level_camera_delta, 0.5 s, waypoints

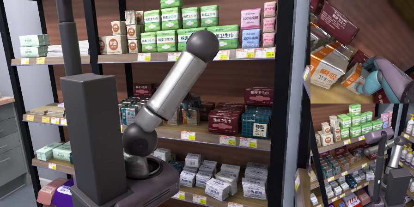R 158 370 1235, 18 93 33, 44 -37 82, 43, tips 15 16 125, 21 74 125, 4 74 125, -12 71 122, -27 86 110. Base. Camera 1330, -2 25 97, 100 7 0

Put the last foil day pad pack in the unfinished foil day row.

R500486499500500500476t501514498i500490499m500493499r500494499l499504499 B500500500
